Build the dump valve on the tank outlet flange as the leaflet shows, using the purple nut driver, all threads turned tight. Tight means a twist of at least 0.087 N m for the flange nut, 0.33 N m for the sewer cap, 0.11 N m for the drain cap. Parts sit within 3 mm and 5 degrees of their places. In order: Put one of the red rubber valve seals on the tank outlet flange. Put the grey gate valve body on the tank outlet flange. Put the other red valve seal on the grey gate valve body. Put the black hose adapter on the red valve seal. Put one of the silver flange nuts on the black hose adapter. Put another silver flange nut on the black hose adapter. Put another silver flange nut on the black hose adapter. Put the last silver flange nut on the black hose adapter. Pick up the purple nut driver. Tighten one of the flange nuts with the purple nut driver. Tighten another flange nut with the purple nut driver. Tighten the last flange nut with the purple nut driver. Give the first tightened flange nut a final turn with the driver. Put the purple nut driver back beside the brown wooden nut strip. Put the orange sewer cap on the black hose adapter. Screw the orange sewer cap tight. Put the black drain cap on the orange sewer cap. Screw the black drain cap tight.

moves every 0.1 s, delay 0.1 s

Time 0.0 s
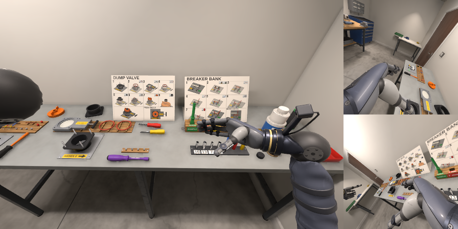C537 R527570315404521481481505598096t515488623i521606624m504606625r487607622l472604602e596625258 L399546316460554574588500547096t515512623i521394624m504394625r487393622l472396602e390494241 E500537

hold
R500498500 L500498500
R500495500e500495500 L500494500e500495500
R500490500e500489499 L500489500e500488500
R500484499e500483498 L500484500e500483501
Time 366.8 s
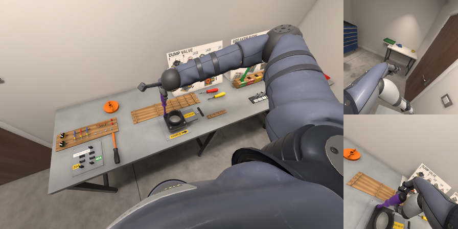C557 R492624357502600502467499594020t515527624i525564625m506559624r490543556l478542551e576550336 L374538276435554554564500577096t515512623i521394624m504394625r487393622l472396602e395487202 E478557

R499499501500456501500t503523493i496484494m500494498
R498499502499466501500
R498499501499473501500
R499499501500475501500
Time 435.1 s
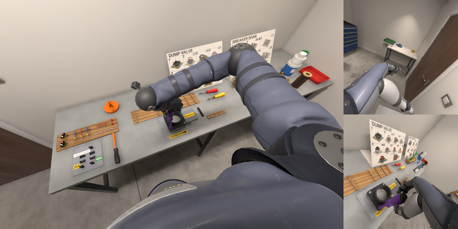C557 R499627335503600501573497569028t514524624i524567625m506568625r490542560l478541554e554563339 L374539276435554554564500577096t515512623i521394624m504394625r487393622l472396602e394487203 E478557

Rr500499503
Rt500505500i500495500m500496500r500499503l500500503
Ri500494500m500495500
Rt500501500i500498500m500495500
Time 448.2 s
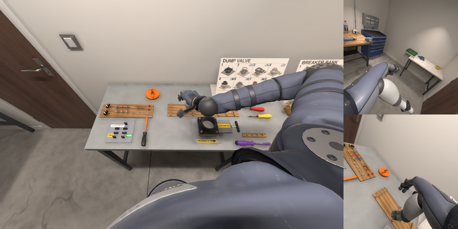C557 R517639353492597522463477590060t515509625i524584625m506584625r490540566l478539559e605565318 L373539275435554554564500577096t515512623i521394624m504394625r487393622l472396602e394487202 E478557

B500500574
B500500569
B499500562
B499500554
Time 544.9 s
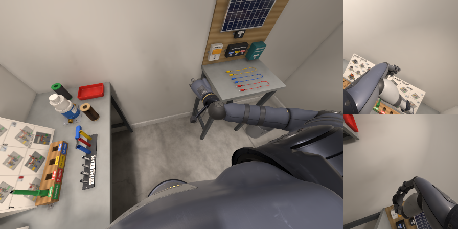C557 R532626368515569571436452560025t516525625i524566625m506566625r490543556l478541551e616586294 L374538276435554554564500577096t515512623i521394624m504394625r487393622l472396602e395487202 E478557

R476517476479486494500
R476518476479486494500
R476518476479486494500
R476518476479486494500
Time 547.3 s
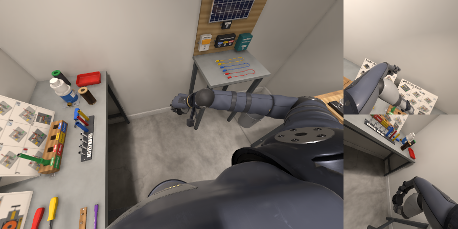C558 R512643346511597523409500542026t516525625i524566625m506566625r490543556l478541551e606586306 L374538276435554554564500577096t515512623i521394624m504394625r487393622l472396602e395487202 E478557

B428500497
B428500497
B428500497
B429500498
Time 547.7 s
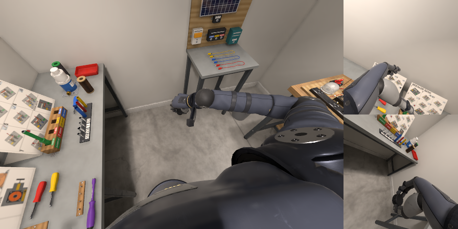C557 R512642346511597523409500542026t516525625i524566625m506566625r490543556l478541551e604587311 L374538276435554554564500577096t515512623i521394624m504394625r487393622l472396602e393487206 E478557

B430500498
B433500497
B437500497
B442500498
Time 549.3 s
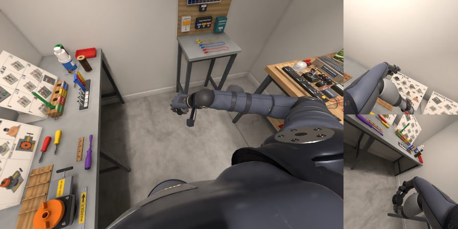C558 R512643346511597523409500542026t516525625i524566625m506566625r490543556l478541551e606586306 L374538276435554554564500577096t515512623i521394624m504394625r487393622l472396602e395487202 E478557

L500499496 B500500537
B500500543
L499501500 B500500550
R499500501 B500500556
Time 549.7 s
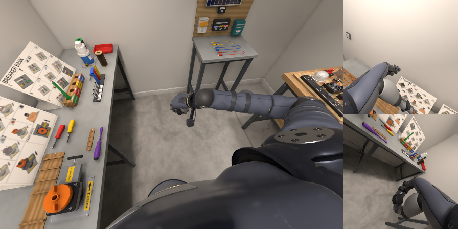C557 R511643346511597523409500542026t516525625i524566625m506566625r490543556l478541551e607587305 L374538276435554554564500577096t515512623i521394624m504394625r487393622l472396602e394487204 E478557

B500500562
B500500566
B500500571
B500500575
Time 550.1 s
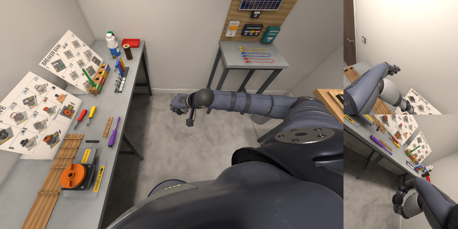C557 R511643346511597523409500542026t516525625i524566625m506566625r490543556l478541551e606587307 L374538276435554554564500577096t515512623i521394624m504394625r487393622l472396602e395487202 E478557

L500499499 B500500578
B500500581
R500500500500499500500 L500500499 B500500583
B500500585
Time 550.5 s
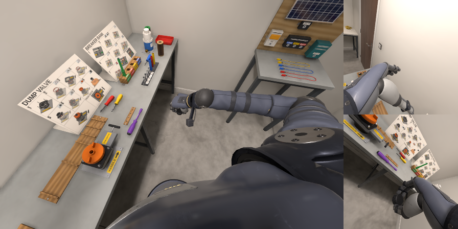C557 R511643346511597523409500542026t516525625i524566625m506566625r490543556l478541551e606587307 L374538275435554554564500577096t515512623i521394624m504394625r487393622l472396602e395487201 E478557

B500500585
B500500586
B500500585
B500500584
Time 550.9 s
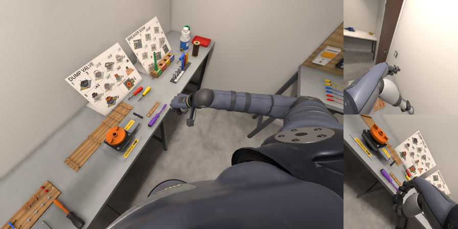C557 R511643346511597523409500541026t516525625i524566625m506566625r490543556l478541551e609587304 L374538275435554554564500577096t515512623i521394624m504394625r487393622l472396602e394487205 E478557

Rt500513497 B500500582
B500500580
B500500577
B500500573
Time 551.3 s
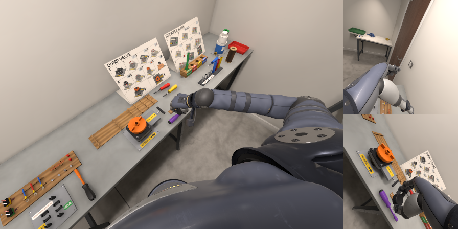C557 R511643346511597523409500541026t516525625i524566625m506566625r490543556l478541551e608587304 L374538275435554554564500577096t515512623i521394624m504394625r487393622l472396602e394487205 E478557

B501500569
B501500564
B500500558
L500500501 B499500552
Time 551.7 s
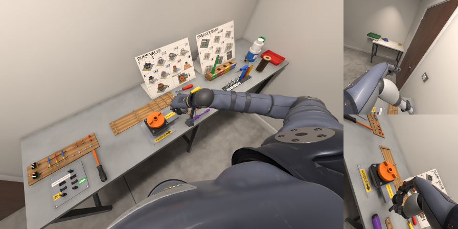C557 R511643346511597523409500541026t516525625i524566625m506566625r490543556l478541551e608587305 L374538275435554554564500577096t515512623i521394624m504394625r487393622l472396602e394487204 E478557

B500500546
R501499499 L501499500 B500500540
B500500533
L501500501 B500500525
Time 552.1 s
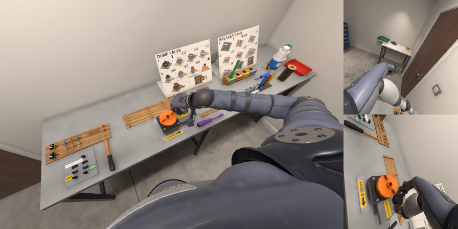C557 R511642346511597524409500541026t516525625i524566625m506566625r490543556l478541551e606587307 L374538276435554554564500577096t515512623i521394624m504394625r487393622l472396602e395487202 E478557

R501500500 B500500518
R502500500500501500500 L501500501 B500500511
Re501497501
hold
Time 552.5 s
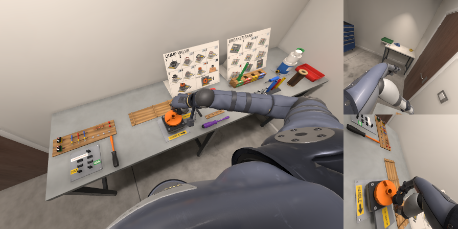C557 R512642346511597523409500542026t516525625i524566625m506566625r490543556l478541551e606586307 L374538276435554554564500577096t515512623i521394624m504394625r487393622l472396602e395487202 E478557

hold
hold
L500500500
hold
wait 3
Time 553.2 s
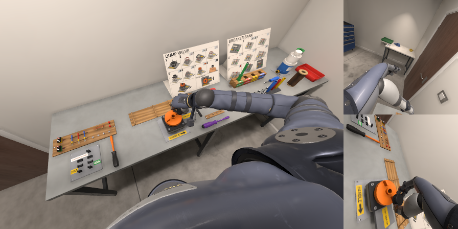C557 R512642346511597523409500542026t516525625i524566625m506566625r490543556l478541551e606586307 L374538276435554554564500577096t515512623i521394624m504394625r487393622l472396602e395487202 E478557

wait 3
R495503500500499500500
R490507501500498500500
R485511503500497500500
R482513503500496500500
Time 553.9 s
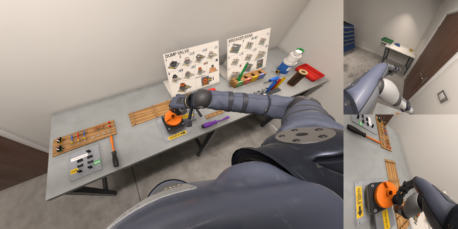C557 R509644347511597524408500540026t516525625i524566625m506566625r490543556l478541551e604588308 L374538276435554554564500577096t515512623i521394624m504394625r487393622l472396602e395487202 E478557

R484512502500497500500
R489508502500498500500
R495503501
hold
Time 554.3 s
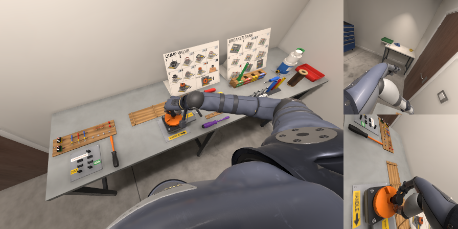C557 R503649348510597524407501537026t516525625i524566625m506566625r490543556l478541551e599592310 L374538276435554554564500577096t515512623i521394624m504394625r487393622l472396602e395487202 E478557

hold
hold
hold
R499506500
R499511499501500500500
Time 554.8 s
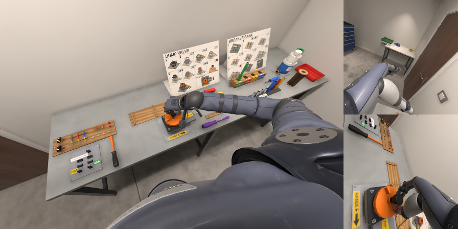C557 R503649348510597524407500537026t516525625i524566625m506566625r490543556l478541551e598592310 L374538276435554554564500577096t515512623i521394624m504394625r487393622l472396602e395487202 E478557

R500511499
R501509500
R501507500
R500506500
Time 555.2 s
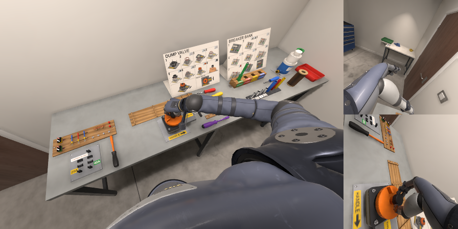C557 R503653348510596525407500537026t516525625i524566625m506566625r490543556l478541551e598594309 L374538276435554554564500577096t515512623i521394624m504394625r487393622l472396602e395487202 E478557

R500506500
R500506500
R500504500
Rt502514496
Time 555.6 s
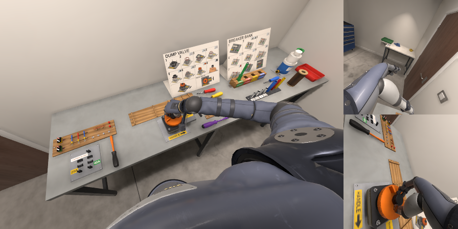C557 R503655348510596525407500537026t515525625i524566625m506566625r490543556l478541551e598595309 L374538276435554554564500577096t515512623i521394624m504394625r487393622l472396602e395487202 E478557

Rt502516496i499493498
Rt502517495i498492498m499493497
R500502500500502500500t502518495m499492497
R499502500500518500500
R498501501499535500500i499492498m500493498
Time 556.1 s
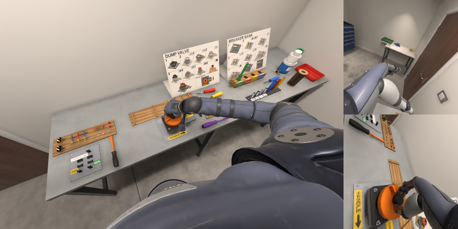C557 R503656348510596525407500537025t516525624i524566625m506565624r490543556l478541551e597596308 L374538276435554554564500577096t515512623i521394624m504394625r487393622l472396602e395487202 E478557

R498501501500543500500
R498501501500545500500e464534490
R499501502500545500500
R499501502500542500500
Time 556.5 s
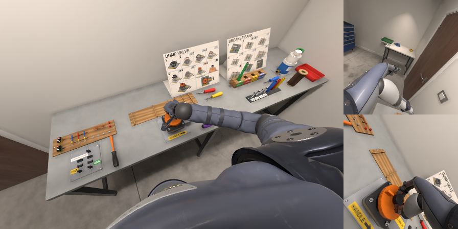C557 R502656348521597515441500581025t515525624i524566625m505566625r490543556l478541551e586609304 L374538276435554554564500577096t515512623i521394624m504394625r487393622l472396602e395487203 E478557

R499500501500527499500
R499499500500511499500
R500498500
R500497500
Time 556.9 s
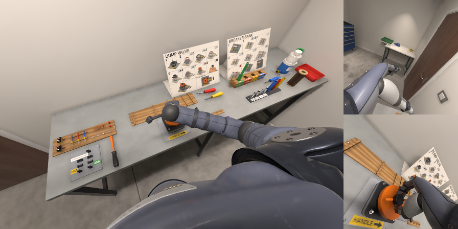C557 R503655348525597506478500598025t515525624i524566625m506566625r490543556l478541551e575616302 L374538276435554554564500577096t515512623i521394624m504394625r487393622l472396602e395487202 E478557

Rt502512497i499494498m500495498
Rt501514497i499493498m500494498
Rt501516496i499492498m500493498
Rt501518495m500492497
hold
